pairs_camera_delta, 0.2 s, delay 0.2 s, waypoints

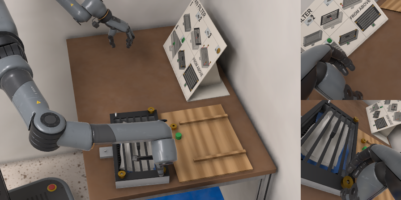R 39 232 1603, 1 75 66, 11 -66 74, 33, tips 16 22 124, 26 72 125, 6 72 124, -13 40 67. L -128 -242 2023, -1 74 67, -99 7 -9, 46, tips 17 -16 124, 26 -78 125, 6 -78 125, -15 -78 121. Base. Camera 1307, -1 -75 -66

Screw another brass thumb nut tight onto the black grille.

R: position x=+1 y=+0 z=+1 rotation rx=-0.6 ry=-39.8 rz=-34.7 grip=+1 thumb thumb_x=-1 thumb_y=+0 thumb_z=-1 index index_x=+0 index_y=+0 index_z=+0 middle middle_x=+0 middle_y=+2 middle_z=-1 ring ring_x=+0 ring_y=+0 ring_z=+0 | L: position x=+1 y=-1 z=+1 rotation rx=+0.0 ry=+0.0 rz=+0.0 grip=+1 thumb thumb_x=+0 thumb_y=+1 thumb_z=+0 index index_x=+0 index_y=+0 index_z=+0 middle middle_x=+0 middle_y=-1 middle_z=-1 ring ring_x=+0 ring_y=+0 ring_z=+0 | base forward=+0 left=+0 turn_left=+0.1
